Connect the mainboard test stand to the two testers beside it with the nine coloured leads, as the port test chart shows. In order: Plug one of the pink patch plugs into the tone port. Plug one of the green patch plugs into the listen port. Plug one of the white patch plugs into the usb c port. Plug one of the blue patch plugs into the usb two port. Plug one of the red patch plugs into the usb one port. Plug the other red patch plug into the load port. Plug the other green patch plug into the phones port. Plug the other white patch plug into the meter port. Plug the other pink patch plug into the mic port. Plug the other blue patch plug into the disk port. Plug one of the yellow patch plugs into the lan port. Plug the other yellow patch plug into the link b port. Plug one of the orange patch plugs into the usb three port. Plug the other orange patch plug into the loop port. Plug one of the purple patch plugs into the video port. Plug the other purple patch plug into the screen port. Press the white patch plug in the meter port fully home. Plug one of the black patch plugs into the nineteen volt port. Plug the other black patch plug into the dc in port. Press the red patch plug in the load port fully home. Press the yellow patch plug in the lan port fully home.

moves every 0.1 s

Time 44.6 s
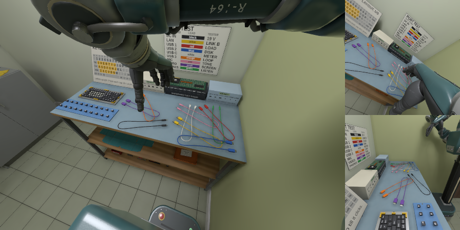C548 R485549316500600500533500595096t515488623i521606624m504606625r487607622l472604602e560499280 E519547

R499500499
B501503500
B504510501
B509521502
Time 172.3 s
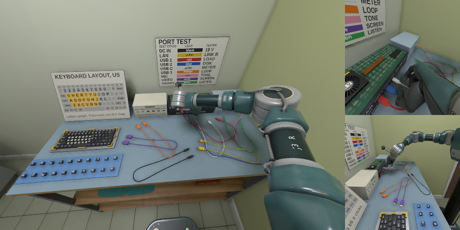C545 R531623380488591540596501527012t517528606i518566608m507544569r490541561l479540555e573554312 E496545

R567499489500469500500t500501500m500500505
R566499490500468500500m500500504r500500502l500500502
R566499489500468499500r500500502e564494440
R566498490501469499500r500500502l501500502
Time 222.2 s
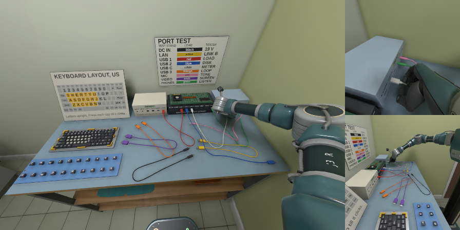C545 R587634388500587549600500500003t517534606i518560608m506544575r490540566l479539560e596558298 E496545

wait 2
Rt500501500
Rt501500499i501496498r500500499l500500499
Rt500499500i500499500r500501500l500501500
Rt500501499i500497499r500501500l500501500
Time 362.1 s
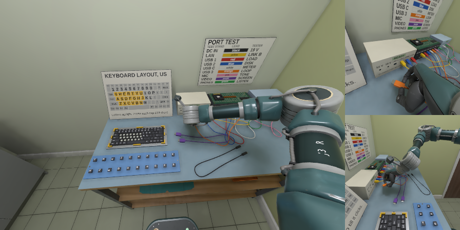C545 R524626366473591530575500566004t518533606i518559608m507545563r490542556l478541551e588549305 E496545

B500458500
B500452500
B500449501
B500448501
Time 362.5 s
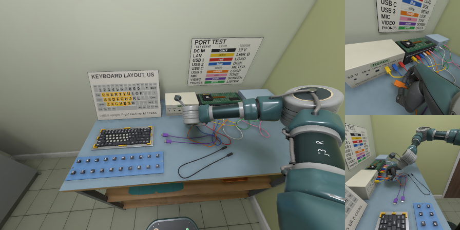C545 R523626366473591530575500566004t519533606i518559608m507545563r490542556l478541551e587549305 E496545

B500448500
B500450500
B500454500
B500461501
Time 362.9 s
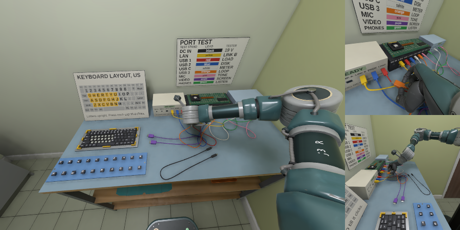C545 R523626366473591530575500566004t519533606i518559608m507545563r490542556l478541551e586549305 E496545

B500469500
B500478500
B500488500
hold
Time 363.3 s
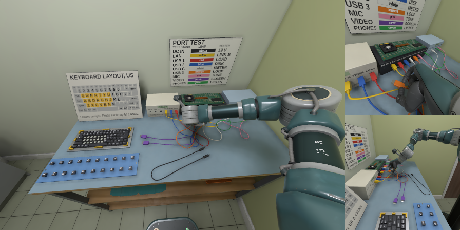C545 R522626366473591530575500566004t519533606i518559608m507545563r490542556l478541551e585549305 E496545

hold
hold
hold
hold
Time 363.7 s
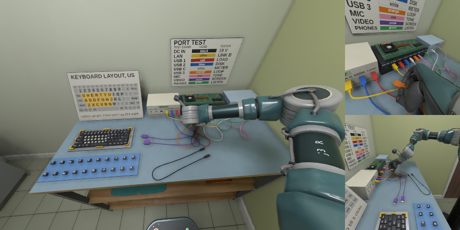C545 R523626366473591530575500566004t519533606i518559608m507545563r490542556l478541551e587549305 E496545

hold
hold
hold
R509499499500502500500
R522499500500505500500
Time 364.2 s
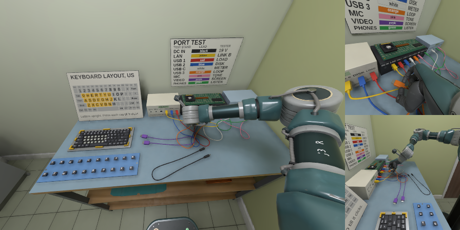C545 R523626366473591530575500566004t519533606i518559608m507545563r490542556l478541551e587549305 E496545

R537499501500509500500
R545499502500511500500
R550499502500512500500t499508496i502490496r500501500
R552499502500512500500
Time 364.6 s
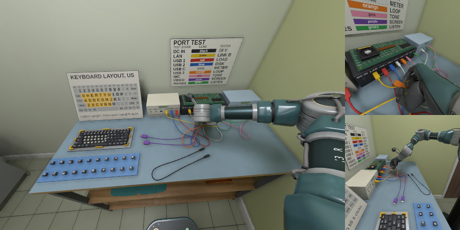C545 R542626367478591534584501554004t518533607i518559608m507545563r490542556l478541551e596550298 E496545

R553498502501513499500e521499480
R553498502501513499500e517498482
R552498502500513500500
R552499502500513500500
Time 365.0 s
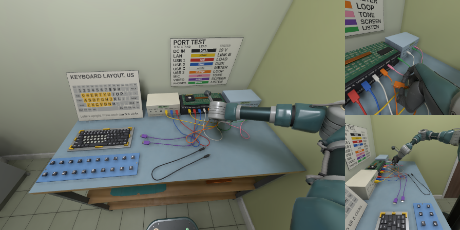C545 R564625369484591538593500538004t517533607i519559609m507545563r490543556l478541551e605549290 E496545

R553499502500513500500
R553499502500513499500
R552498502500513499500
R550499503500512500500e508501489
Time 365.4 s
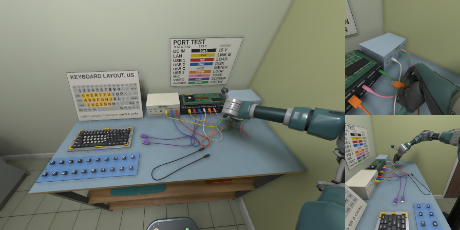C545 R586625370492591540598500520004t517533607i519559609m507545563r490543556l478541551e610550283 E496545

R544504509500511500500e502500497
R535509516500509500500
R518512520500505499500t501509495i501489493
R505510519t502511494i502488492
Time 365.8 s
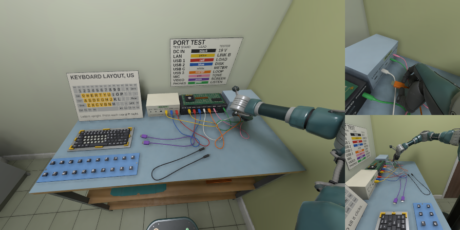C545 R601629376497592540600500508004t517533607i518559609m507545563r490543556l478541551e608552285 E496545

R498506511t502513493i503486491
R498501503501500500500t501508495i502490494m500501499r500500499l500501499
Rt501508496i501490495
hold
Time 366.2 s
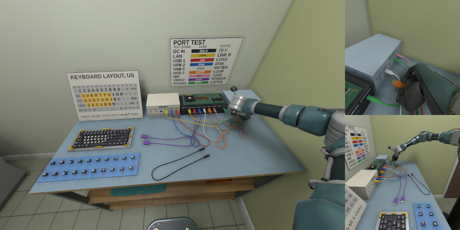C545 R601630379497591541600500508005t518533607i519559609m507545562r490543556l478542551e607553287 E496545

hold
hold
hold
R498499508498501500500
R496500516497502499500
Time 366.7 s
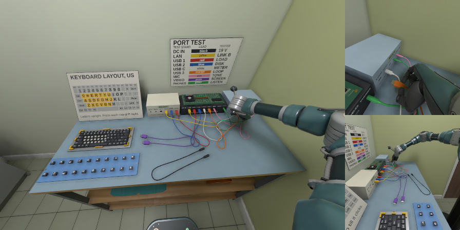C545 R601630380497592540600500507005t518533607i519559609m507546562r490543555l478542551e606553289 E496545

R495502520
R497505516499501500500
R499503508
hold
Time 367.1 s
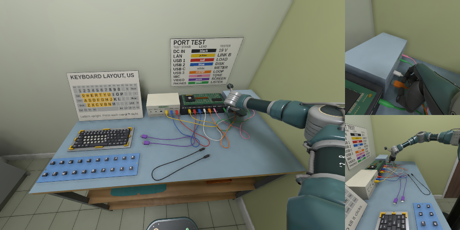C545 R600632387498593537600500505005t518533607i519559609m507546562r490543555l478542551e600554294 E496545

hold
hold
hold
R499500502501500499500
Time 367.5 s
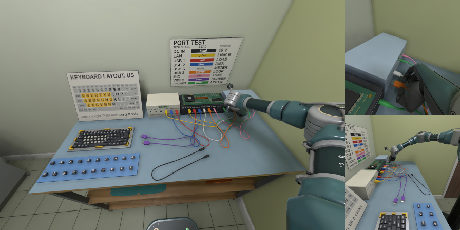C545 R600632387498593538600500505005t518533607i519559609m507546562r490543555l478542551e600554295 E496545

R499501504501500498500
R499501504501501498500
R499500503
R499500503t500510495i501489494
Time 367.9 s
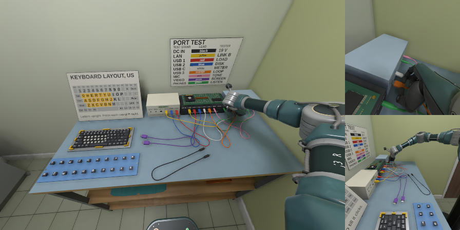C545 R600633389500592539600498504005t518533607i519559609m507546562r490543555l478542551e598555296 E496545

R499499503
R499499502t501511494i503488493
Rt502513493i503486492
Rt502515492i503484490
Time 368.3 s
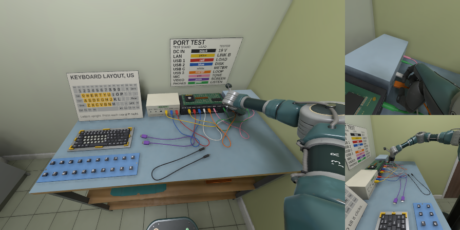C545 R601633390500592539600498504004t517533606i520559609m507546562r490543555l478542551e597555297 E496545

Rt502516491i502482489
Rt502518490i502481488
Rt504520488i504479486
Rt504521487i505478485
